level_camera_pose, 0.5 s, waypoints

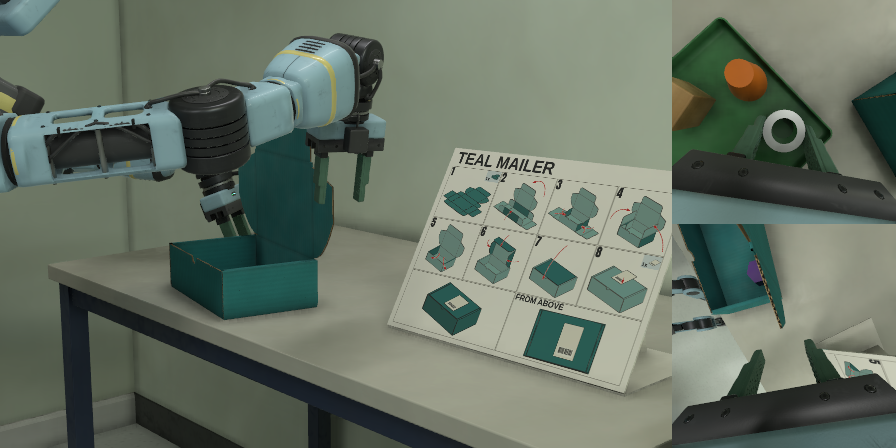R 4 253 1610, -10 98 14, 90 3 44, 56. L -184 426 2027, 35 93 -10, -29 1 -96, 51. Base. Camera 1235, 0 18 98, 100 1 0
R501563652490598514590503544056 L454607757535593490471501404051 B500500500

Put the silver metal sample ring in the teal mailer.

L445585754535593490472501404041
